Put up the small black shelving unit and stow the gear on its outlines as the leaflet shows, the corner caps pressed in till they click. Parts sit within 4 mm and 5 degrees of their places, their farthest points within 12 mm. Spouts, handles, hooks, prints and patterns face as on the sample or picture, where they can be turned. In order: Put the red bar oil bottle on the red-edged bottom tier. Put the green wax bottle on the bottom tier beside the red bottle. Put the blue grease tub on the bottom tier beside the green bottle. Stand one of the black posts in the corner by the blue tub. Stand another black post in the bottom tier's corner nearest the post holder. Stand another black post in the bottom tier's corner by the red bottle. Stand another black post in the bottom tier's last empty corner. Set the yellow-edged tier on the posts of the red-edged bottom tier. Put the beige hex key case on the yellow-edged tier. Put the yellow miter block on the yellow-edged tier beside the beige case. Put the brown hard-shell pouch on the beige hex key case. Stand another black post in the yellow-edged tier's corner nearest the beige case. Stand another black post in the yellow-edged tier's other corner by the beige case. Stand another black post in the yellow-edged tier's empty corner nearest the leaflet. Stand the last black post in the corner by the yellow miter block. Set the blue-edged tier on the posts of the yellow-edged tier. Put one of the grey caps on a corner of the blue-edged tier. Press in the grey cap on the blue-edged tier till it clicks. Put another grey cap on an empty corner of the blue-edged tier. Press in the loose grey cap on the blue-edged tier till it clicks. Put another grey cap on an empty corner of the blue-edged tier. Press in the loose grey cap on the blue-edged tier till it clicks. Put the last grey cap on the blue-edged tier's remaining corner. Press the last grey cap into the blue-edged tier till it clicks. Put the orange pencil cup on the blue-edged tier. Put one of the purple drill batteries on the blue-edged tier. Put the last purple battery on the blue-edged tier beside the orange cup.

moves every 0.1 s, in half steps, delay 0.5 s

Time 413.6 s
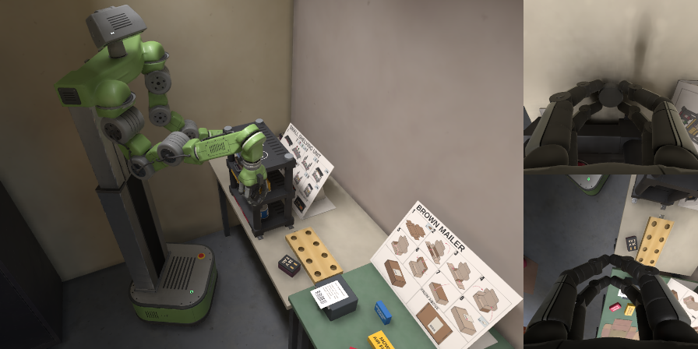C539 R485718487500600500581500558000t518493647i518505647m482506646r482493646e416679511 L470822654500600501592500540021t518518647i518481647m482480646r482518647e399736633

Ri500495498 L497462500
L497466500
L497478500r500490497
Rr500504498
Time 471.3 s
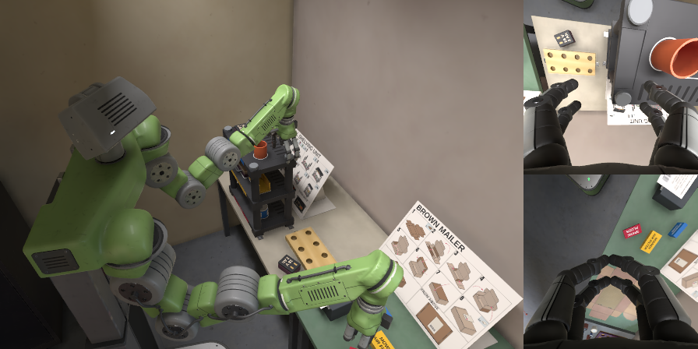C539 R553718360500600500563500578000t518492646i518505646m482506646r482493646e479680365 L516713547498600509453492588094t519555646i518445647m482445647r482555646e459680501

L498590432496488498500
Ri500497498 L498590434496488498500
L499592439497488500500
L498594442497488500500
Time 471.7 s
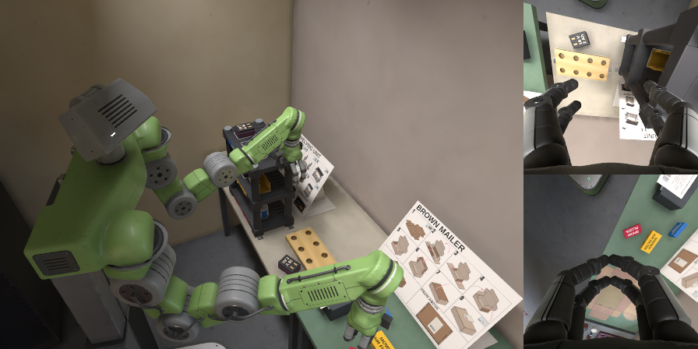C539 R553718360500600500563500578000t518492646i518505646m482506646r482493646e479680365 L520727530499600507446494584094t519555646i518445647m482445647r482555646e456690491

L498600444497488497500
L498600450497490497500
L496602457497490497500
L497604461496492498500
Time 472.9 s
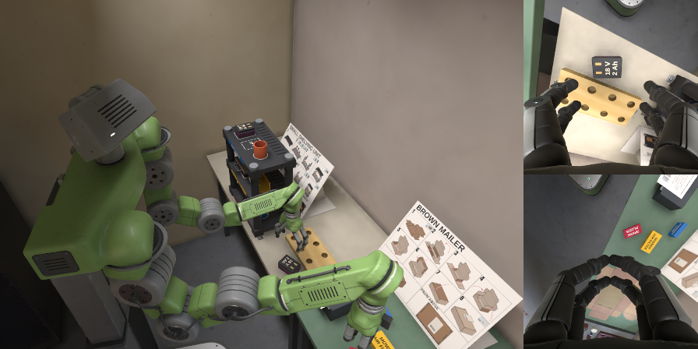C539 R553718360500600500563500578000t518492646i518505646m482506646r482493646e479680365 L520788497500600501428499569094t519555646i518445647m482445647r482555646e445728476

L496510501
hold
hold
hold
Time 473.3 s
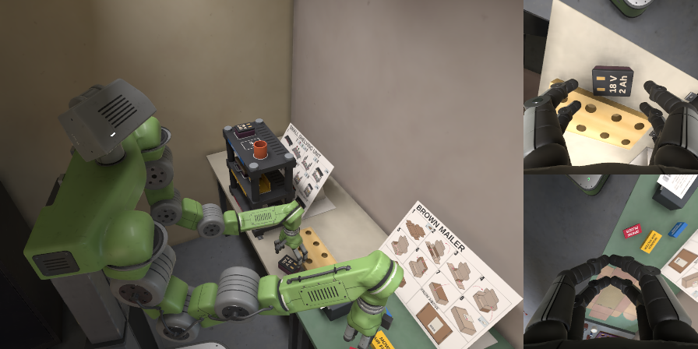C539 R553718360500600500563500578000t518492646i518505646m482506646r482493646e479680365 L519806493500600500426499567094t519555646i518445647m482445647r482555646e445733474

Ri500496499
hold
L500500503
L499500506
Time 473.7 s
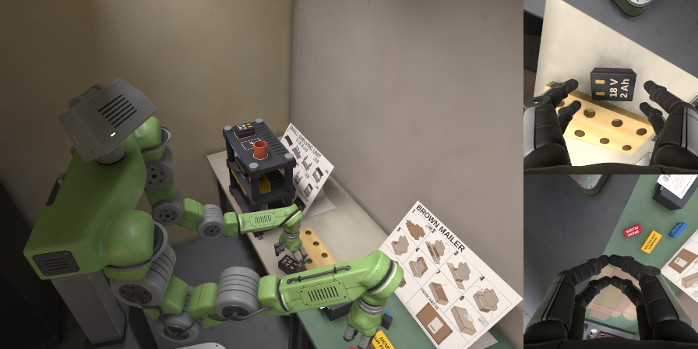C539 R553718360500600500563500578000t518492646i518505646m482506646r482493646e479680365 L519809493500600500426500567094t519555646i518445647m482445647r482555646e445734474

hold
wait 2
L496514501
L493532501
L493544501498502501500
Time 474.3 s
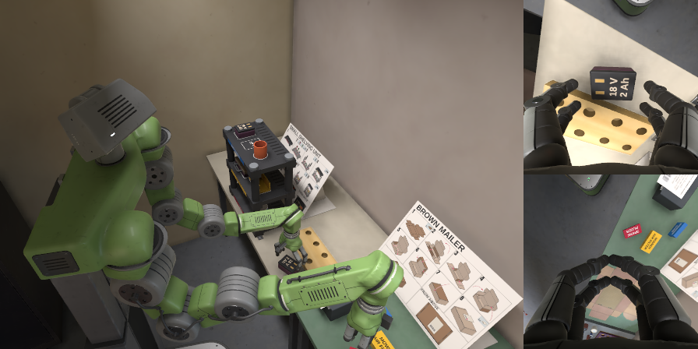C539 R553718360500600500563500578000t518492646i518505646m482506646r482493646e480680365 L520809493500600500426500567094t519555646i518445647m482445647r482555646e445733475

L496544501t500492500i500503500m500503500r500496500
L497542503t500490500i500505500m500505500r500494500
L497536500t500493500i500505500m500505500
L497520500t500499500i500505500m500505500r500494500
L499506498t500501500i500505500m500505500r500494500
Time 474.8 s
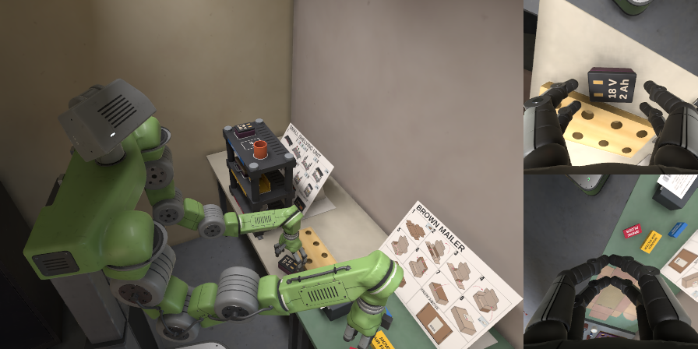C539 R553718360500600500563500578000t518492646i518505646m482506646r482493646e479680365 L519812494500600501426500567094t519555646i518445647m482445647r482555646e445734475

Li500505500m500505500r500494500
Lt500498500i500501500m500501500r500499500
Lt500497500
Lt500496500
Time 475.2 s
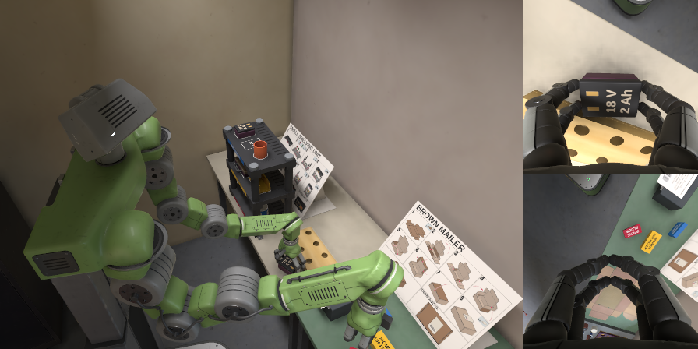C539 R553718360500600500563500578000t518492646i518505646m482506646r482493646e479680365 L519821494499600500426500568082t519547646i518449647m482449647r482550646e447735476

Lt500495500i500511500m500511500r500489500
L497496500t500488499i500523498m500523498r500478498
L497484500t500481498i500532495m500532495r500469495
L498470501m500530495
L500460500i500529496
L497462500m500528496
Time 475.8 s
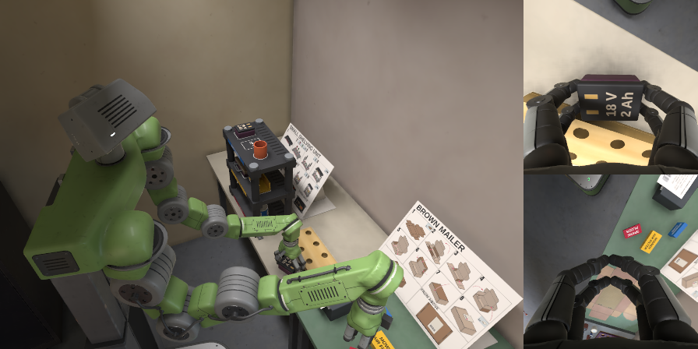C539 R553718360500600500563500578000t518492646i518505646m482506646r482493646e479680365 L519822494500600500427500568079t519546646i518451646m482452646r482547646e448735476

L498474501
L498488501
hold
hold
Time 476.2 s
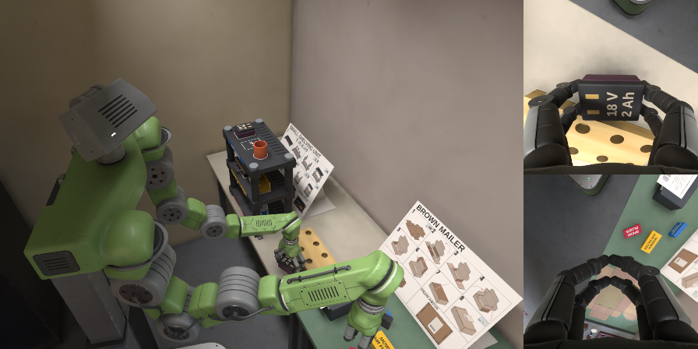C539 R553718360500600500563500578000t518492646i518505646m482506646r482493646e479680365 L519818494500600500427500568075t519546647i518454646m482455646r482546646e447735475

L492484499500486500500
L485466497500472500500
L491434489500456500500
L502408480500444500500
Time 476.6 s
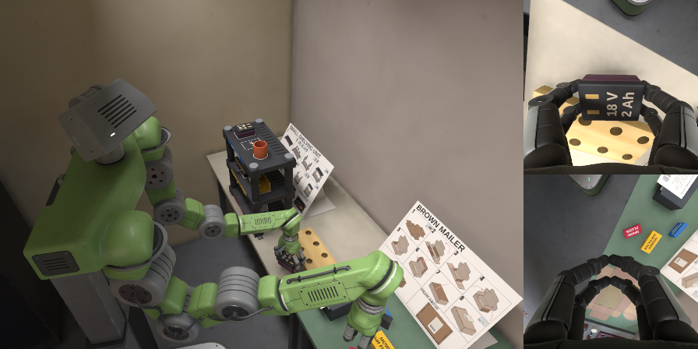C539 R553718360500600500563500578000t518492646i518505646m482506646r482493646e479680365 L519814494500600500427500568075t519546647i518454646m482455647r482546646e445734475

L517390473500442500500e511474494
L522388474500448500500
L525386492500456500500
L520386517498462501500
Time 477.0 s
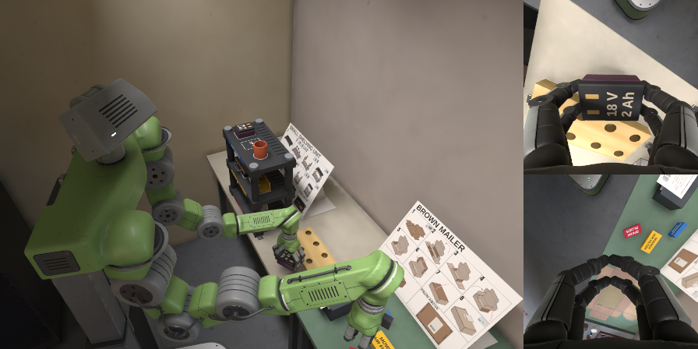C539 R553718360500600500563500578000t518492646i518505646m482506646r482493646e479680365 L517810493500600500418500558075t519546647i518454646m482455647r482546646e444735475

Rm500497498 L513388541498470501500
L506392557500476500500
Ri500497498 L501398567501480502500
Rm500497499 L497400572501482502500
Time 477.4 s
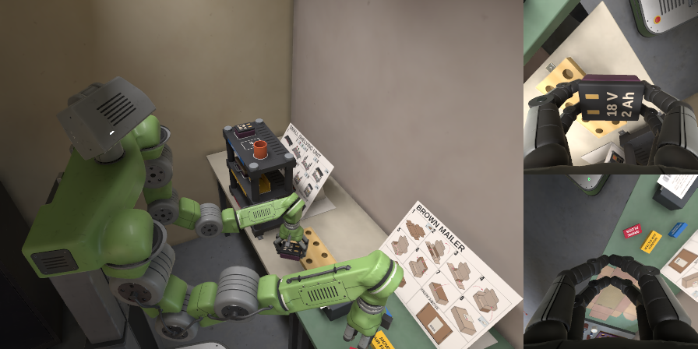C539 R553718360500600500563500578000t518492646i518505646m482506646r482493646e479680365 L520789489500600500403500523075t519546647i518454646m482455647r482546646e444731473

L497402578500484500500
Ri500497499 L495406579500486500500
L495410582500488500500
L494412583501490502500
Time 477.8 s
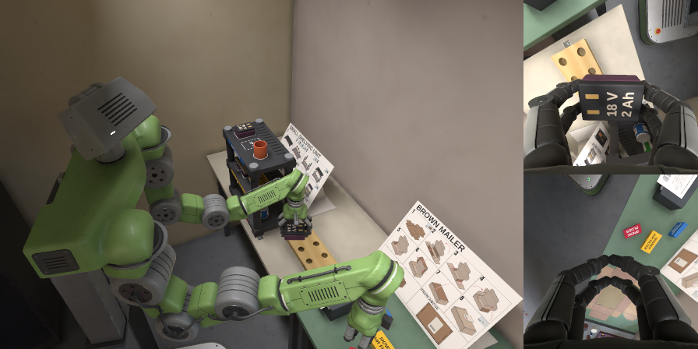C539 R553718360500600500563500578000t518492646i518505646m482506645r482493646e479680365 L523767497501600500400501503075t519546647i518454646m482455647r482546646e449723476

L490414586501492502500
L490414586500492500500
L488414585500492500500
Rm500496499 L488416585500492500500
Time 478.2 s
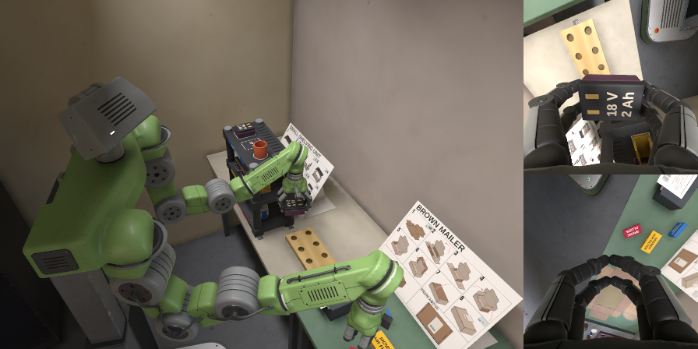C539 R553718360500600500563500578000t518492646i518505646m482506646r482493646e479680365 L523748513500600500400500491075t519546647i518454646m482455647r482546646e454711484

L486418587502492499500
L486420587502492499500
L482420588503490500500
L477422589503490500500
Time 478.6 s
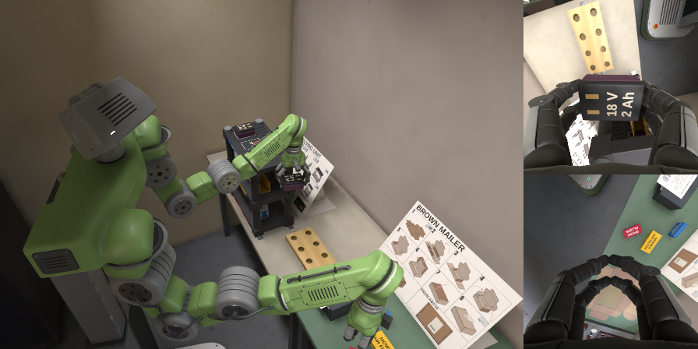C539 R553718360500600500563500578000t518492646i518505646m482506646r482493646e479680365 L522731531500600499401500485075t519546647i518454646m482455647r482546646e458696493

Ri500496498 L471426591502490499500
L467430592502492499500
L457438593502490499500
Ri500496499 L447452590502490499500
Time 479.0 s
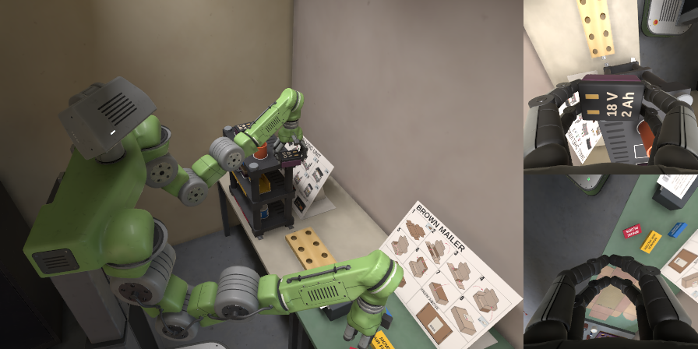C539 R553718360500600500563500578000t518492646i518505646m482506646r482493646e479680365 L520715549500600499402500480075t519546647i518454646m482455647r482546646e462681504

Re506502501 L431476583502490499500e473470546
L415502570502490499500e461498535
L406534549502490499500e451530520
L405554532503492500500
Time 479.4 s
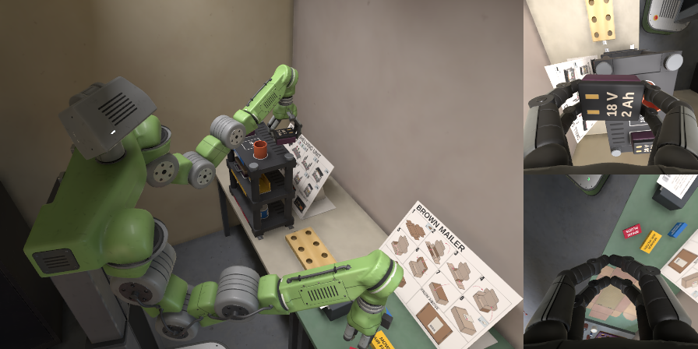C539 R553718360500600500563500578000t518492646i518505646m482506646r482493646e479680365 L515701568499600499404499473075t519546647i518454646m482455647r482546646e463666516

L408566524501494502500
L417566519501494502500
L439564511500496500500
L465552505
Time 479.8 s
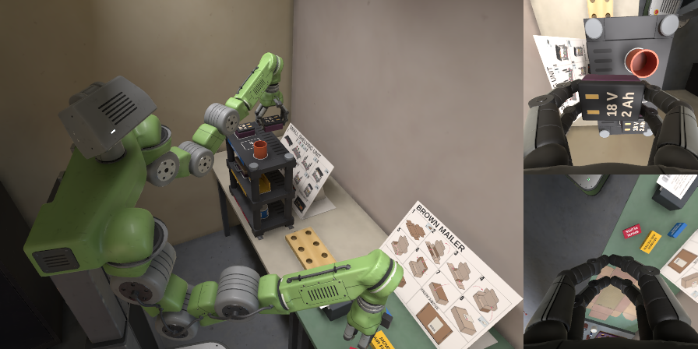C539 R553718360500600500563500578000t518492646i518505646m482506646r482493646e479680365 L500698585500600499406500466075t519546647i518454646m482455647r482546646e457659526

L487536500
L497522497
L499508496e502502499
hold
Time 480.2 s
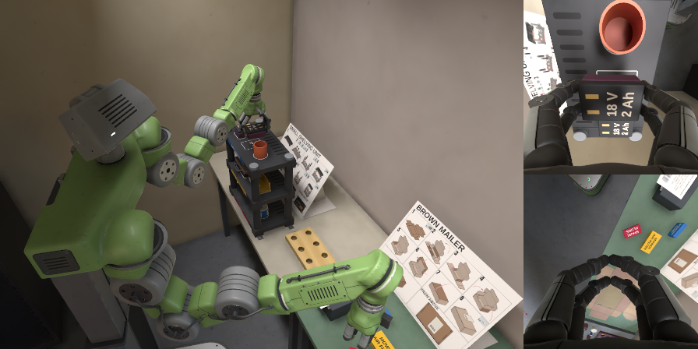C539 R553718360500600500563500578000t518492646i518505646m482506646r482493646e480680365 L483712591500600500408500461075t519546647i518454646m482455647r482546646e447672527

hold
hold
L497496497
hold
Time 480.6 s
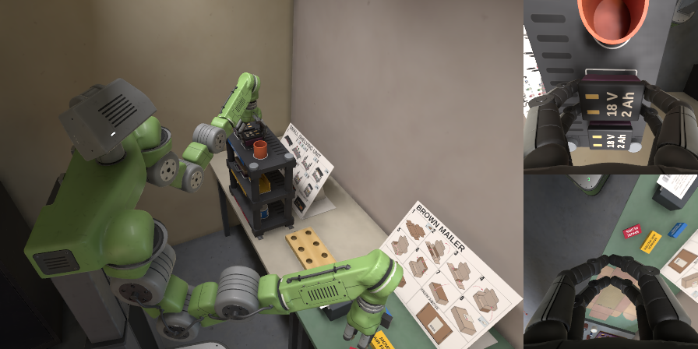C539 R553718360500600500563500578000t518492646i518505646m482506646r482493646e480680365 L480720592500600500408500461075t519546647i518454646m482455647r482546646e444680527

Ri500497498
hold
L498496494
L496494493
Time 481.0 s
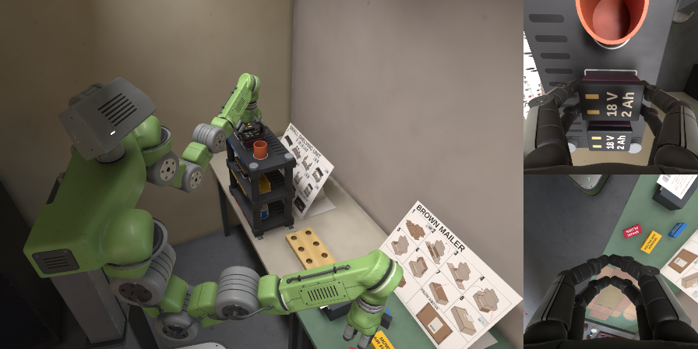C539 R553718360500600500563500578000t518492646i518505646m482506646r482493646e480680365 L480720592500600500408500461075t519546647i518454646m482455647r482546646e444679527

hold
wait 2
L500504497500498500500
L500510497
L500512497
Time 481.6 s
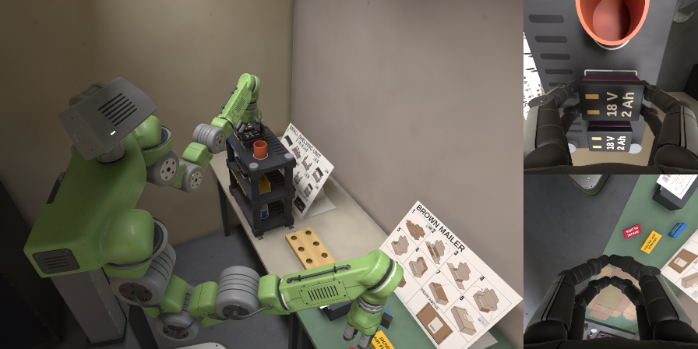C539 R553718360500600500563500578000t518492646i518505646m482506646r482493646e480680365 L480720591500600500408500461075t519546647i518454646m482455647r482546646e444679526

L497510497500500500500t500486499i500522498m500521498r500477498
L497504497t500495500i500507500m500507500r500492500
Lt500501500i500499500m500499500r500501500
Lt500501500i500499500m500499500r500501500
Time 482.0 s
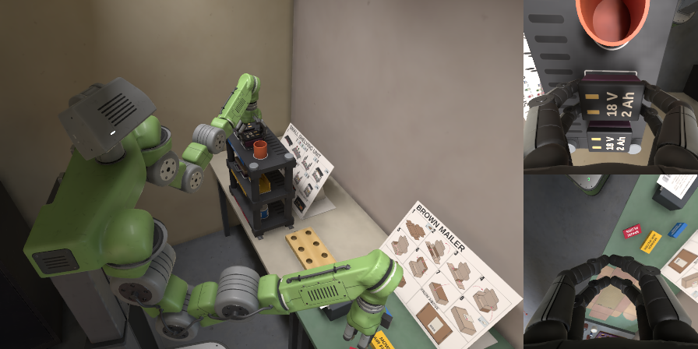C539 R553718360500600500563500578000t518492646i518505646m482506646r482493646e480680365 L480721591500600500408500460075t519546647i518454646m482455647r482546646e444680526

Lt500502500i500499500m500499500r500502500
Lt500502500i500498500m500498500r500502500
Lt500505500i500495500m500495500r500505500
Lt500505500i500494500m500494500r500505500
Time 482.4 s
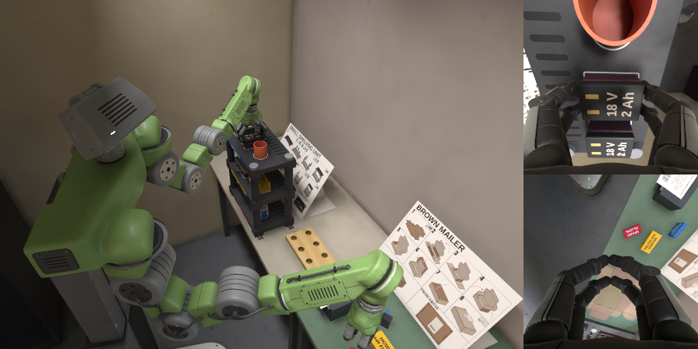C539 R553718360500600500563500578000t518492646i518505646m482506646r482493646e480680365 L480723592500600500408500460077t519546647i518453647m482454647r482547647e444681526

Ri500496499 Li500496500m500496500
hold
hold
hold
hold
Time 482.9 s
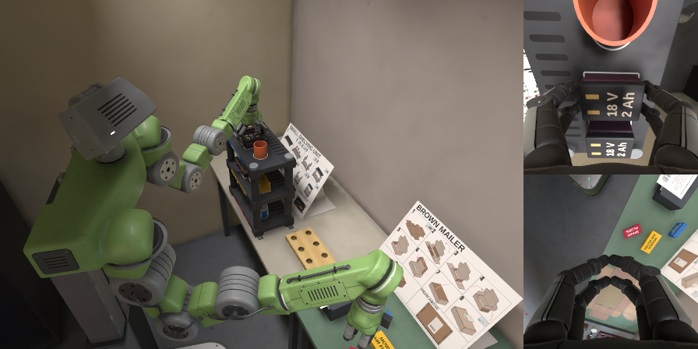C539 R553718360500600500563500578000t518492646i518505646m482506646r482493646e480680365 L480723592500600500408500460086t519551647i518449647m482449647r482551647e444681527

hold
Rt500499499i500500499m500501499r500500499 L497474497
Rt500485502i500517502m500517502r500484502 L493450498
Rt500472502i500534502m500534502r500468502 L473424499
Rt500468500i500537500m500536500r500465500 L449418501t500501500i500499500m500498500r500501500
Rr500476499 L417438506t500507500i500493500m500493500r500507500
Rm500511499 L393472508t500508500i500492500m500492500r500508500e449488498
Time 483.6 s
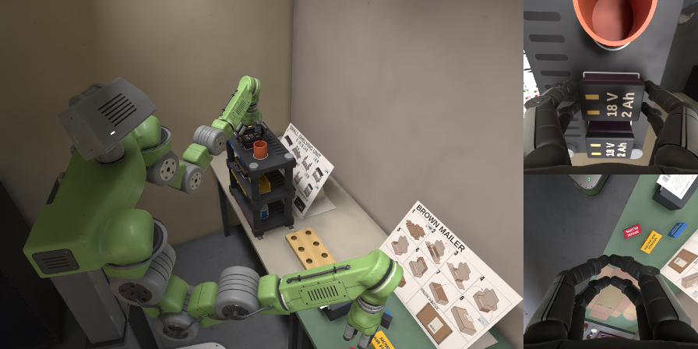C539 R553718360500600500563500578000t518492646i518505646m482506646r482493646e480680365 L480723591500600500408500460091t519554647i518447647m482447647r482554646e444682527

Rt500498500i500504500r500497500 L381498510e443508497
Ri500501500 L381506510i500497500m500497500e445510496
Re503498500 L381508510e446510498
Ri500499500m500499500r500501500e503496500 L381508510e447514502
